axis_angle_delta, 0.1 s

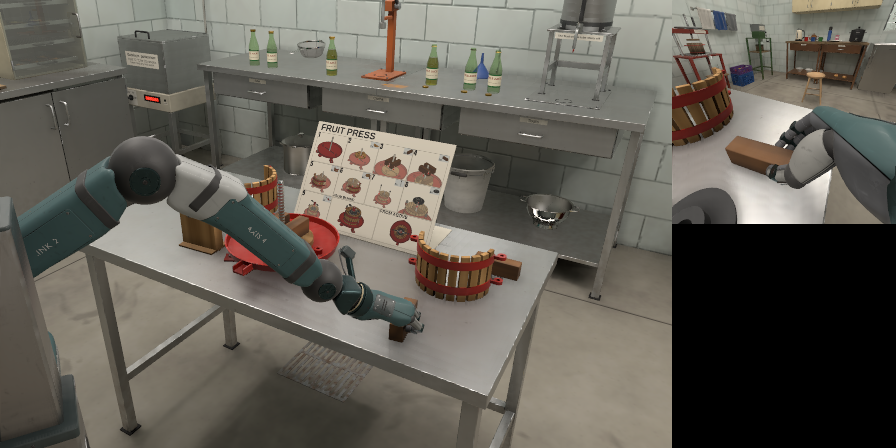R -8 -731 39, 43 -48 -77, -75 -66 -1, 24, tips 15 25 124, 21 64 125, 4 65 125. Base. Camera -787 -196 716, 80 -40 -44, -44 -90 1

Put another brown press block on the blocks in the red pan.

position: 0.4 0.1 1.8; rotation: 0.02 0.00 1.00 0.5; gripper: 0.9; thumb: 0.2 2.6 -0.9; index: -0.1 -1.8 -0.6; middle: 0.1 -0.8 -0.3
base: 0.0 0.0 0.0
